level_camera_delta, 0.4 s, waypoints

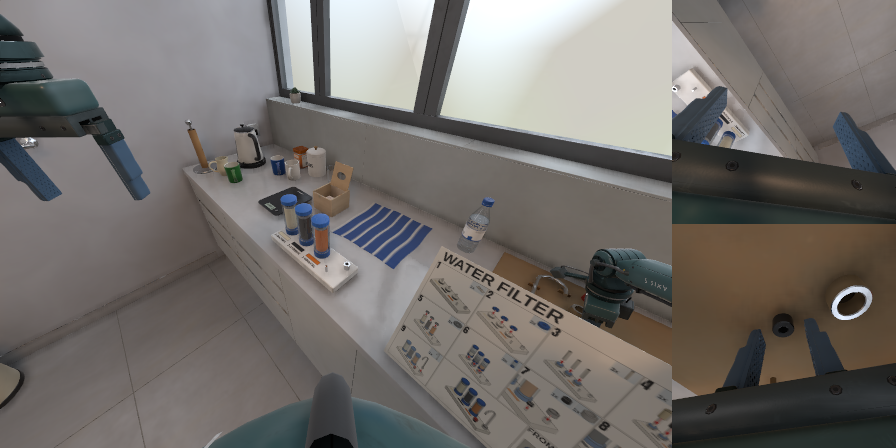R 646 565 286, 18 96 -19, 72 0 70, 42. L -321 146 260, 0 100 0, -100 0 -1, 110. Base. Camera 600, 0 62 79, 100 0 0

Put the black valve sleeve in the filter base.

R500510500500500500500 L500500500 B500500500
